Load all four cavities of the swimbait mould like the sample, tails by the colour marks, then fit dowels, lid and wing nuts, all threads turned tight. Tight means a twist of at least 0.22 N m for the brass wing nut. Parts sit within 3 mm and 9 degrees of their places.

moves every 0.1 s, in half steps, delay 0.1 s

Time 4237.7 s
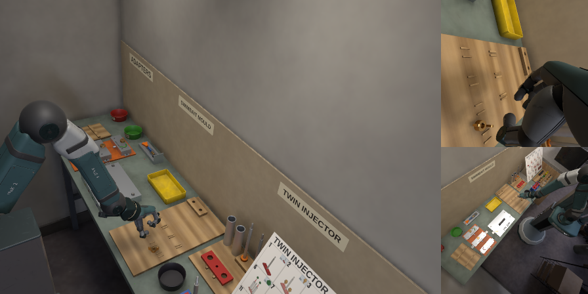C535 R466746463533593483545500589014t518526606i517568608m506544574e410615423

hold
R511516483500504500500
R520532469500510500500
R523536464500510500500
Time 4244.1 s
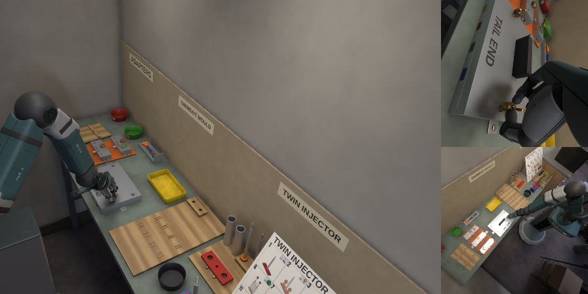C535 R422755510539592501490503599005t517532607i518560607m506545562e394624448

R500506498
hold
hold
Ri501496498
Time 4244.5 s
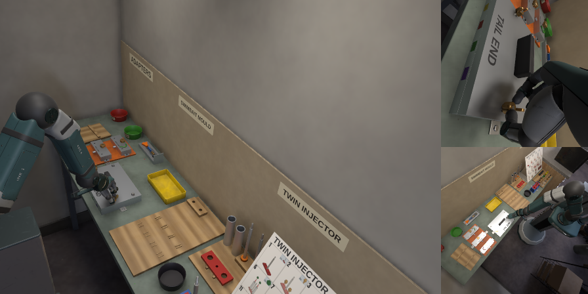C535 R422756510539592501490503599005t517532606i518560607m506545562e394624449

Rt500501500i500499500
Rt500499500i500501500
Rt500496500i500503499
Rt500494501i500505499
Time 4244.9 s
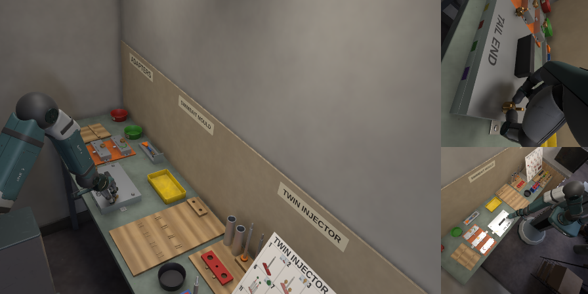C535 R422756510539592501490503599007t517531606i518561607m506545562e394624449

Rt500496500i499504500
Ri499503501m500499505
Rm500498507
R500498500i500501500m500498508
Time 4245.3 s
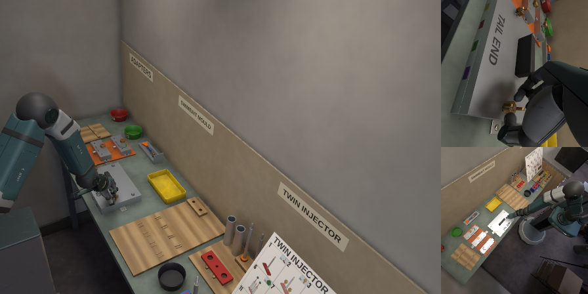C535 R422756510539592501490503599012t517527606i517566608m506544565e394625449

R500482500m500500506
R500464500m500501504
R500454500m500501503
R500456500
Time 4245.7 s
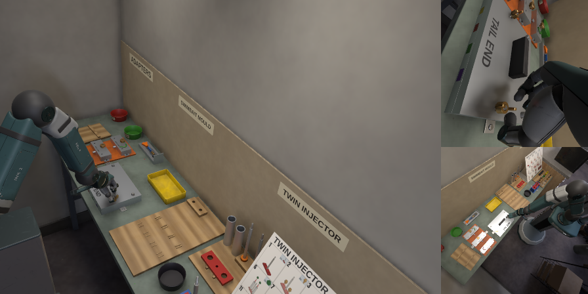C535 R422752510539592501490503599012t517527606i517566608m506543573e393622447

R500474500
R500490500
Rt501500500
hold
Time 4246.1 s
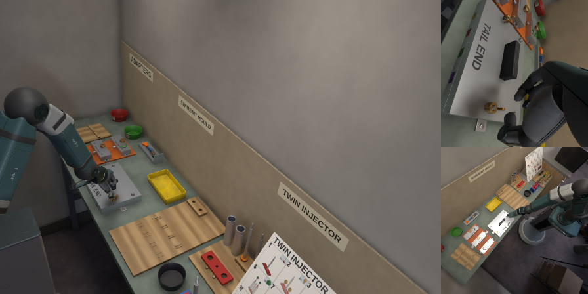C535 R422747510539592501490503599012t517527606i517566608m506544574e392618443

Ri500501500
Rt513506503i499509505m499500506
Rt535523500i500534510m498510532
Rt545541489i504558501m497553550
Rt534554475i507558489m498597527
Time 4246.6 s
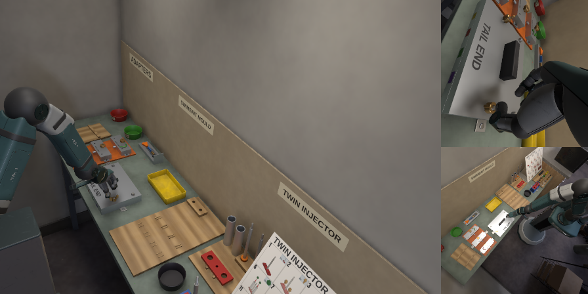C535 R422747510539592501490503599013t543540610i516590617m505547597e392618443

Rt507554467i509540480m500596493
Rt490539474m501557476
Rt489520486i503504496m501511492
Rt494504499i498493507m500492506
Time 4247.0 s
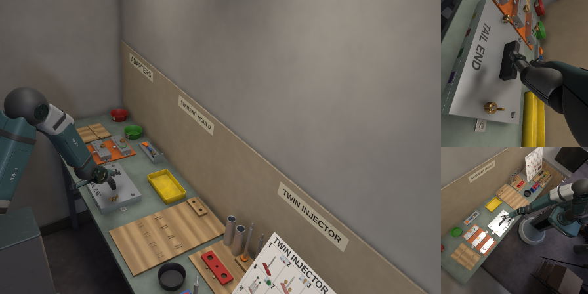C535 R422747510539592501490503599030t562600575i526641599m504650606e392618443

Rt497486510i492462525m499456520
Rt490471514i491429527m500414500
Rt477460509i495423515m502411463
Rt463457495i500442500m503445454
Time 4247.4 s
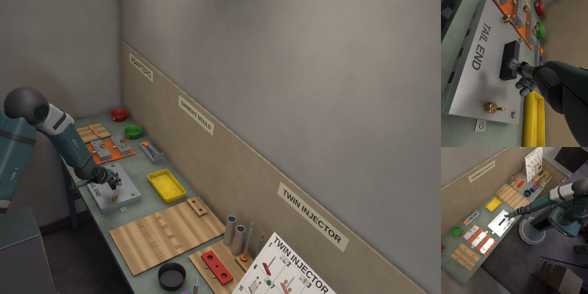C535 R422747510539592501490503599000t556588587i517589628m503577620e392618443

Rt470459494i501474496
Rt473460492i500488497
Rt473458490
R496500501500502502500t474458490i499493498m500499498
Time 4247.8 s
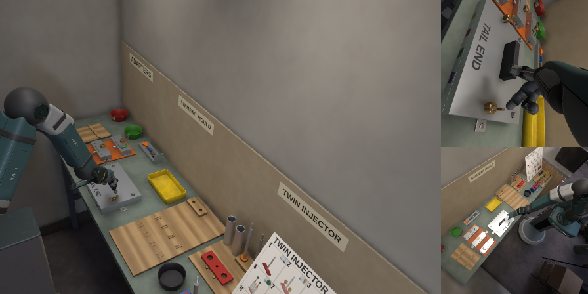C535 R422747510539592501490503599000t551587591i516558627m506543580e392618443

R473502510506504507500t476459491i498493498m500499498
R448502517512504510500t476459490m500499498
R424502527518506517500t475457489i497493498m500500498
R414502529521510522500t477458490i497493498
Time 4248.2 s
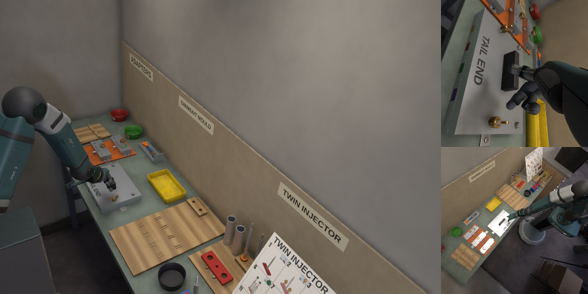C535 R415747513534594505493497600000t551587590i515559627m506542577e390618444

R441502523527524529500t478458490i497493498m500500498
R486504509530538535500t477457489
R538504494530546535500t479458490i497492498m500501499
R574504482527548529500t480458490i496492498m500501499
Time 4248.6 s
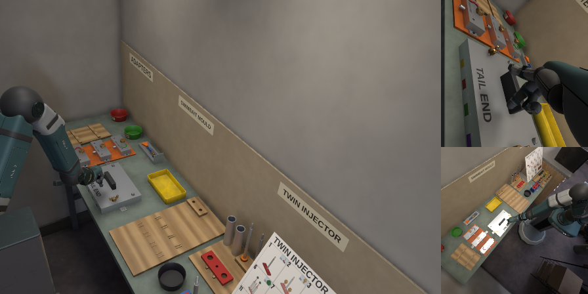C535 R408748516514597521521476595000t551587590i515561628m506543575e388621447

R577504479521542522500t480458490
R562504483514530516500t478456488
R535500491508516509500t478456488
R516500497t480458489
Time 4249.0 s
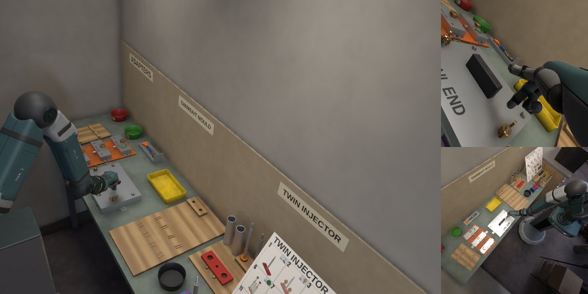C535 R419748513507595529544471585000t551587590i515561628m506544575e394623447

Rt480458490
Rt478456488
Rt480458490i496491497
Rt480457489
R500512500t480458490i496493498
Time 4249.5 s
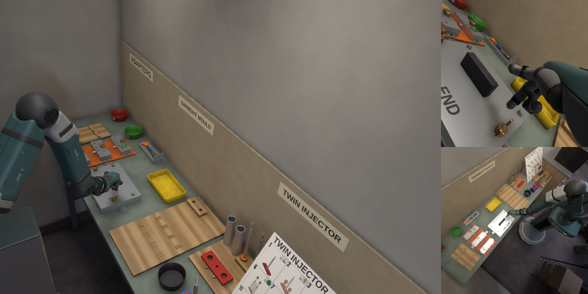C535 R420748513508595530546470584000t551587590i515559627m506544575e395623447

R500534500t478456489
R506538501500500500500t480458489
R516524501500504500500t480458490
R527506490500506500500t478456488
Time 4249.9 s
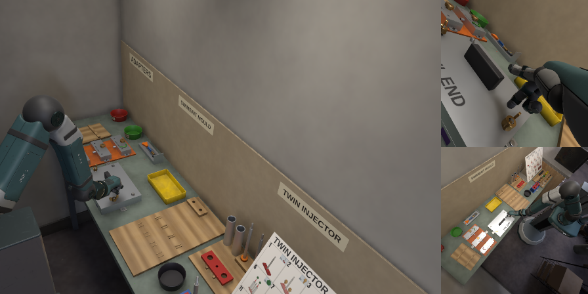C535 R421754514508595530546470584000t551587590i515561628m506544575e397627451

R534500476500508500500t478456488
R523500464500508500500t480457489
R503500454t480458490i496491497
R481498457t480458489
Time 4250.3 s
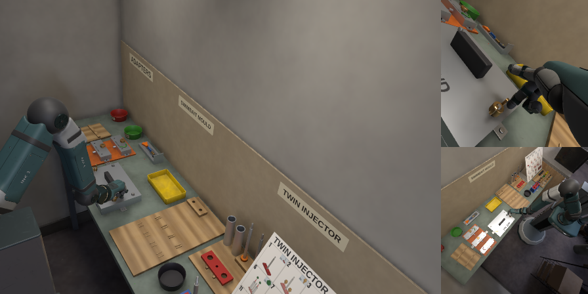C535 R426755508509595529550470581000t551587590i515560627m506544575e400628450

R461500471500494500500t480458490i496493498
R454502496500490500500t480457489
R458500521500488500500t480458490
R468500544500490500500t478456489i497491497
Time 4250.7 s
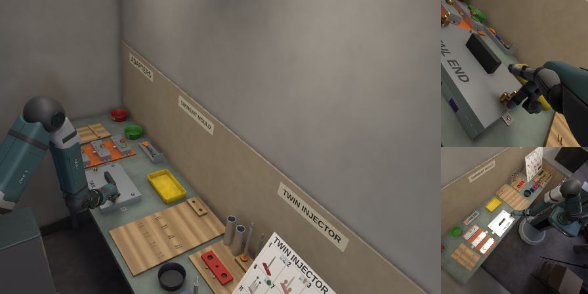C535 R419754503508595530547470583000t551587590i516556627m506544575e398626450

R484500561500492500500t479458489i496493498
R514500554500498500500t480458489i496494498
R538500533500504500500t478456489i496494498
R545500509500508500500t478456488
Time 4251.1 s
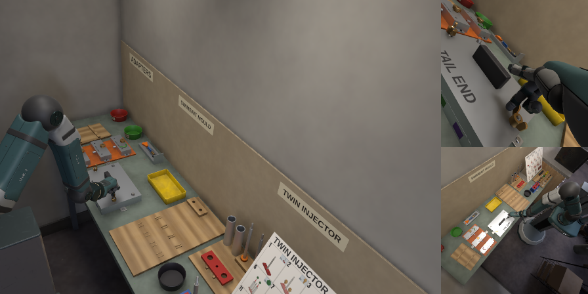C535 R419755513507595530544470585000t552587590i515557627m506544575e396627452

R544500485500510500500t479458489i497492497
R531498465500510500500t479458490i496493498
R510498453500508500500t479458489i496494498
R486500454500502500500t479458490
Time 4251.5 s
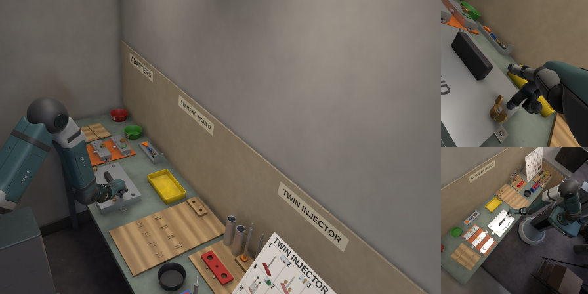C535 R426754509509595529550470581000t552587590i515560627m506544575e400628450

R466500466500496500500t479458489
R456500487500492500500t480458490i496492498
R455500512500490500500t478457489
R465500536500490500500t480458490i497491497
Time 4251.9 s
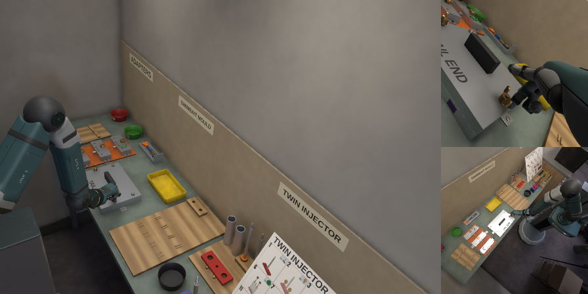C535 R420754503508595529548470583000t552587590i515560627m506544575e399626449

R478500558500490500500t480459490i496493498
R504502556500496500500t478457489i496492497
R532500542500502500500t478457489i496494498
R545500519500508500500t479458489
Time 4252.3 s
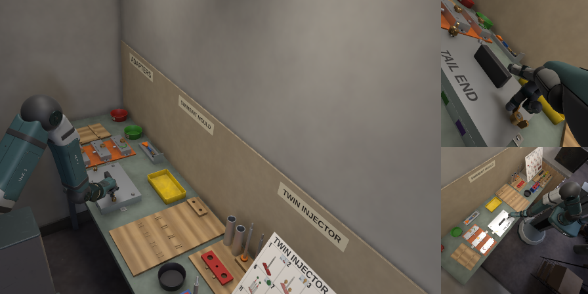C535 R418755512507595529544471585000t552587590i516555626m506544575e396627451

R546498494502510500500t479459490i496493497
R536498470502510500500t478457488i496494498
R519500455500508500500t479459490i496496498
R496500452t479459490i496495498
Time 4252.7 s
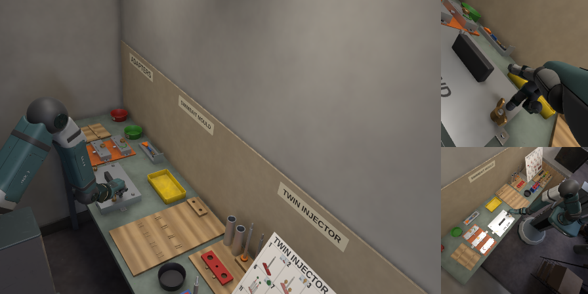C535 R426754510509595529550470581000t552587590i515558627m506544575e400628450

R473500461500498500500t478457489i496495498
R459500480500494500500t479459490
R454500504500490500500t480458489
R461500527500488500500t478457489i496494498
